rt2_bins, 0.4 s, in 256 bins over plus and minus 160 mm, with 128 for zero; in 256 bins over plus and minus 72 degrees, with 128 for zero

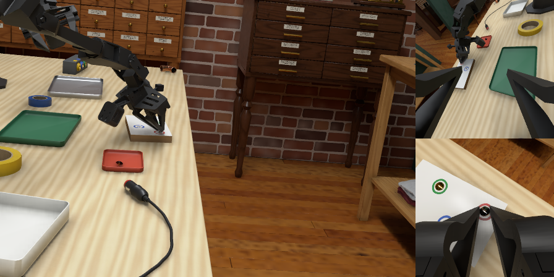R 544 -45 31, 50 27 -83, 50 -87 1, 14. L 315 139 190, 31 -81 -49, -91 -11 -39, 66. Camera 283 -1349 422, 27 92 -29, 96 -25 10

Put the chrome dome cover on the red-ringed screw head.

0 128 127 127 127 128 128 206 128 128 128 128 128 128 0
